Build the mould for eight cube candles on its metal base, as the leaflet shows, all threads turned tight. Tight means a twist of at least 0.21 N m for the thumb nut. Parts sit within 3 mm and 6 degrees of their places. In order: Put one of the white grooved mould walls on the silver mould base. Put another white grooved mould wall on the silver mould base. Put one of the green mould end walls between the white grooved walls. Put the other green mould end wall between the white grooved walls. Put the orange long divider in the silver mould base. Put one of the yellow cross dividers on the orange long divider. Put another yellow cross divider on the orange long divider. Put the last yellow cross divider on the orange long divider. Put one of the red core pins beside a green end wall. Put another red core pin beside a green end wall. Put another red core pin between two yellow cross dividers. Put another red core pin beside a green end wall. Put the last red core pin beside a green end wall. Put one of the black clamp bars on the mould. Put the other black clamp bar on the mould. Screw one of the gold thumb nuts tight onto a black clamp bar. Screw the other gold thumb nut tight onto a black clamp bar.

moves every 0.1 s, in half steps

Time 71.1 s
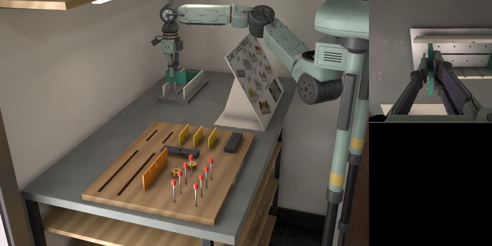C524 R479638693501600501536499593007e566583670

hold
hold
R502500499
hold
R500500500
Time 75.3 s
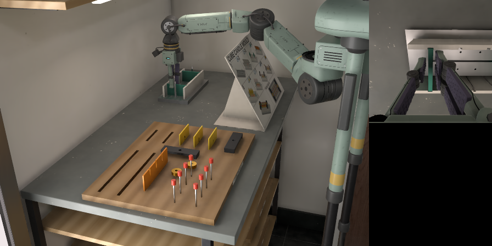C524 R479648693500600501536499593016e567586672

R500440500e497510504
R500452500e496508502
R500468500e495502498
R500484500e495500498
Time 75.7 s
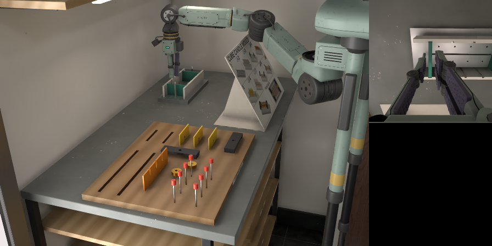C524 R479638693500600500536500593016e567588672

hold
hold
B499500501
B496503507
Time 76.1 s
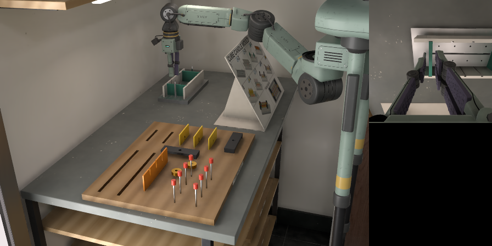C524 R479637692500600500536500593016e566588672

B491507518
B484512531
B477516544
B472520553
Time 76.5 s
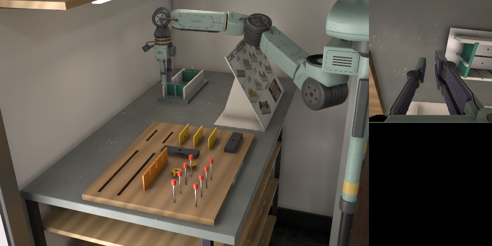C524 R472637670500600500527500596016e561588657

B467523562
B464525568
B462526573
B462525572
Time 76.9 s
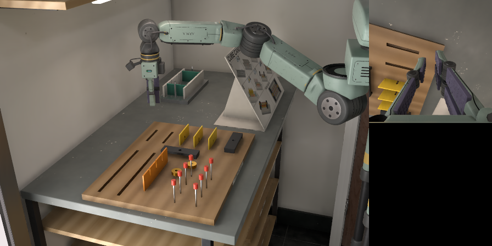C524 R463637615500600501508499600016e552588620

B462525573
B464524569
B467523562
B471520554
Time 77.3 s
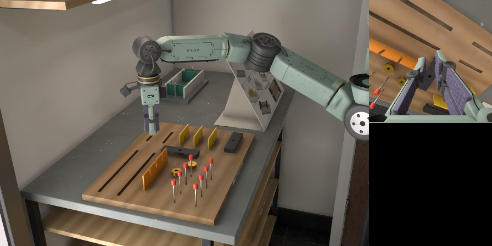C524 R467637551500600501485499599016e552588581

B478515542
B485511531
B491507519
hold
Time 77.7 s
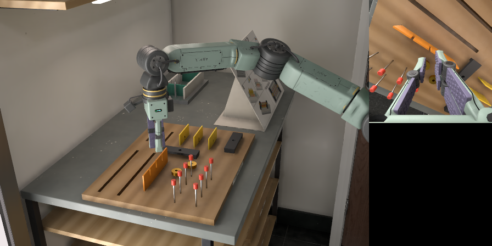C524 R472637529500600501477499597016e555588562

hold
hold
hold
hold
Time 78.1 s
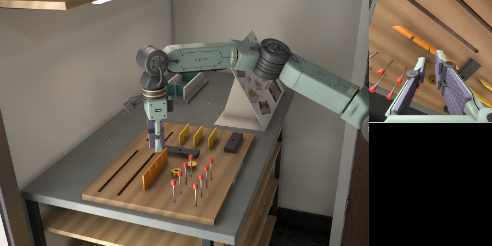C524 R471637530500600501477499597016e555588562

R500490500500486500500
R498482500500468500500
R492482497500450500500
R487490492500438500500
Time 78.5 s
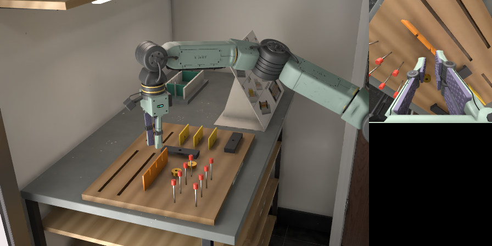C524 R471634530500600501456499590016e554588561

R489512494500432500500
R492530497500430500500
R496538499498432500500
R500536498498438500500
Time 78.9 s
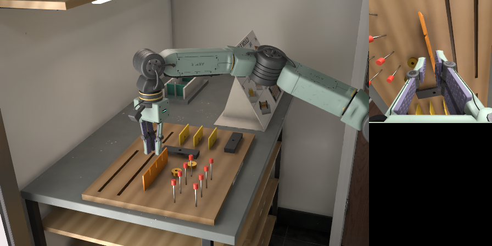C524 R469640529500600500414500552016e552592561

R502530500500454500500
R500518500500472500500
R500510500500486500500
hold
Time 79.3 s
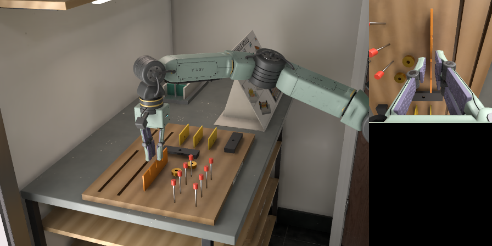C524 R469644529500600500406500535016e552595563

hold
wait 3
R498498502
hold
R500500502
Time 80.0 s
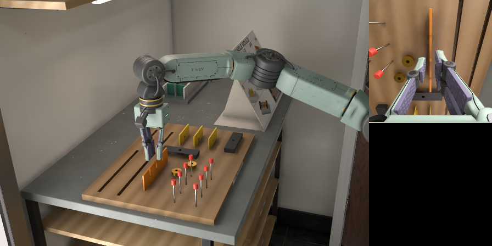C524 R469644529500600500406500535016e552595562

hold
hold
R500516500500500500495
R500534500
R500546500
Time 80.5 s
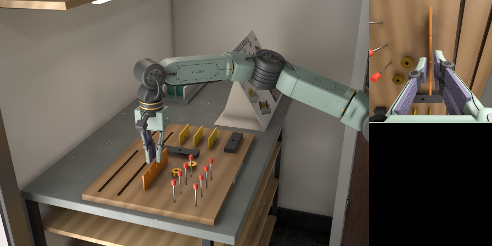C524 R469647529500600500406500535011e552596563

R500544500502500500500
R500538500
R500530500
R500518500
